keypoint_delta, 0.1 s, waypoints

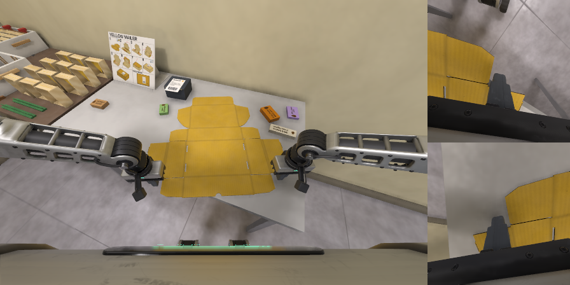R 246 510 211, 0 100 0, -100 0 -5, 0. L -212 510 187, 0 100 0, -100 0 -5, 0. Base. Head 0 54. Camera 540, 0 81 58, 100 0 0

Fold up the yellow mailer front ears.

R498511493500500498500500498 L499511495 B500500500 E497497
